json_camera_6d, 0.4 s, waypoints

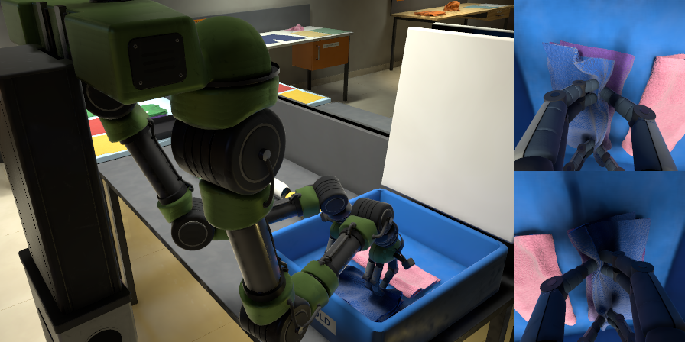R 310 295 1175, -3 93 38, -81 19 -55, 1, tips 0 -10 144, 12 8 146, -12 8 146. L 231 252 1273, -3 93 38, 81 -19 55, 1, tips 0 9 145, 12 -9 146, -12 -9 147. Base. Camera 1644, -4 -91 -42
{"right": {"position": [0.310, 0.295, 1.175], "rotation": [0.585, 0.324, -0.744, -0.810, 0.195, -0.552], "gripper": 0.001, "thumb": [0.000, -0.010, 0.144], "index": [0.012, 0.008, 0.146], "middle": [-0.012, 0.008, 0.146]}, "left": {"position": [0.231, 0.252, 1.273], "rotation": [-0.579, -0.326, 0.747, 0.815, -0.192, 0.547], "gripper": 0.001, "thumb": [0.000, 0.009, 0.145], "index": [0.012, -0.009, 0.146], "middle": [-0.012, -0.009, 0.147]}, "base": [0.000, 0.000, 0.000]}

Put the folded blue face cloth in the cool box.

{"right": {"position": [0.313, 0.294, 1.176], "rotation": [0.584, 0.324, -0.744, -0.811, 0.190, -0.554], "gripper": 0.000, "thumb": [0.000, 0.012, 0.132], "index": [0.012, -0.010, 0.137], "middle": [-0.012, -0.010, 0.137]}, "left": {"position": [0.237, 0.250, 1.277], "rotation": [-0.579, -0.327, 0.747, 0.815, -0.193, 0.547], "gripper": 0.000, "thumb": [0.000, -0.016, 0.131], "index": [0.012, 0.010, 0.136], "middle": [-0.012, 0.011, 0.137]}, "base": [0.000, 0.000, 0.000]}
